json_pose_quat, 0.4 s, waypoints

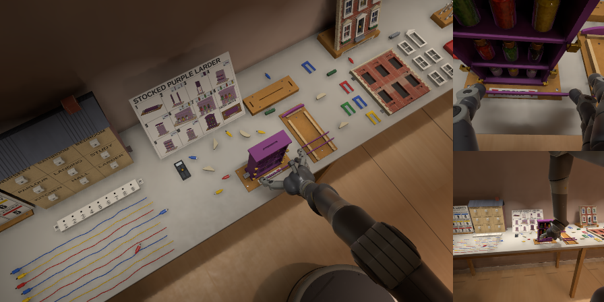R 715 -109 74, 67 -17 -73, -21 -98 3, 138, tips 0 -82 176, 30 100 173, 0 79 179, -30 100 173. Base. Camera 545 342 1300, 28 -26 -92, -68 -74 0
{"arm": {"position": [0.715, -0.109, 0.074], "rotation": [0.053, 0.924, -0.093, 0.367], "gripper": 0.138, "thumb": [0.000, -0.082, 0.176], "index": [0.030, 0.100, 0.173], "middle": [0.000, 0.079, 0.179], "ring": [-0.030, 0.100, 0.173]}, "base": [0.000, 0.000, 0.000]}

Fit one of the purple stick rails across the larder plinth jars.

{"arm": {"position": [0.735, -0.084, 0.065], "rotation": [0.054, 0.924, -0.093, 0.368], "gripper": 0.123, "thumb": [0.000, -0.078, 0.177], "middle": [0.000, 0.071, 0.180]}}
